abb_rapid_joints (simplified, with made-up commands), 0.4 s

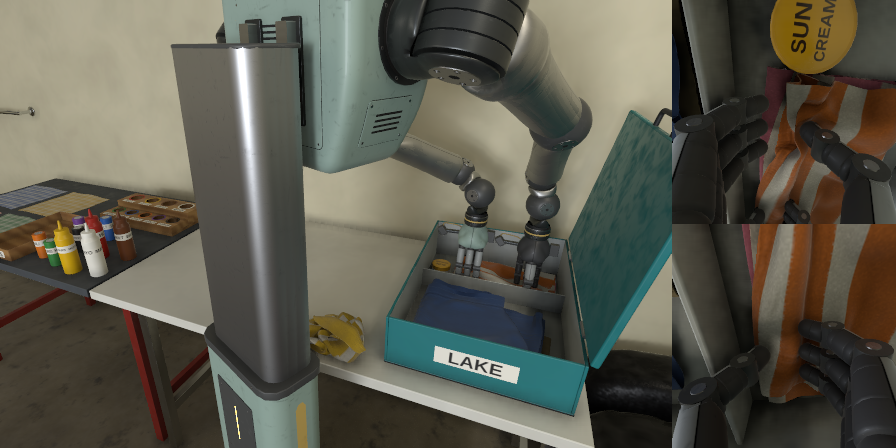R joints 68 7 -120 35 -53 11 105, 614 -177 39, -1 0 -100, 92 39 -1, 25, tips 0 -22 145, 23 21 146, 0 21 146, -23 21 146. L joints 47 -10 -48 27 -56 -55 -65, 558 -36 48, -2 0 -100, 92 38 -2, 28, tips 0 24 145, 23 -22 147, 0 -22 147, -23 -22 147. Torso joints 923. Base. Camera -406 -522 648, 62 67 -41, 73 -68 -1
T_ROB_R: MoveAbsJ [67.9,7.0,-120.1,35.4,-52.8,11.2,105.0], v10, fine, tool0;
T_ROB_R: g_MoveTo 24.9;
T_ROB_R: Set_thumb [0.0,-21.6,144.5];
T_ROB_R: Set_index [23.0,21.1,146.3];
T_ROB_R: Set_middle [0.0,21.1,146.5];
T_ROB_R: Set_ring [-23.0,20.6,146.4];
T_ROB_L: MoveAbsJ [47.5,-10.3,-47.9,27.0,-55.9,-55.0,-65.3], v10, fine, tool0;
T_ROB_L: g_MoveTo 28.0;
T_ROB_L: Set_thumb [0.0,23.5,144.9];
T_ROB_L: Set_index [23.0,-21.9,146.8];
T_ROB_L: Set_middle [0.0,-22.1,146.7];
T_ROB_L: Set_ring [-23.0,-21.6,146.5];
Set_torso [923.0];
Set_base [0.0,0.0,0.0];

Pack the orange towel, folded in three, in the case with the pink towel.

T_ROB_R: MoveAbsJ [67.7,7.2,-120.0,35.6,-52.5,10.9,105.0], v10, fine, tool0;
T_ROB_R: g_MoveTo 22.4;
T_ROB_R: Set_thumb [0.0,-19.2,144.6];
T_ROB_R: Set_index [23.0,18.1,146.3];
T_ROB_R: Set_middle [0.0,18.1,146.5];
T_ROB_R: Set_ring [-23.0,17.6,146.4];
T_ROB_L: MoveAbsJ [47.4,-10.4,-48.1,26.8,-55.4,-54.7,-65.6], v10, fine, tool0;
T_ROB_L: g_MoveTo 23.6;
T_ROB_L: Set_thumb [0.0,20.5,144.9];
T_ROB_L: Set_index [23.0,-17.9,146.8];
T_ROB_L: Set_middle [0.0,-18.1,146.7];
T_ROB_L: Set_ring [-23.0,-18.6,146.5];
Set_base [-0.1,-0.1,0.0];
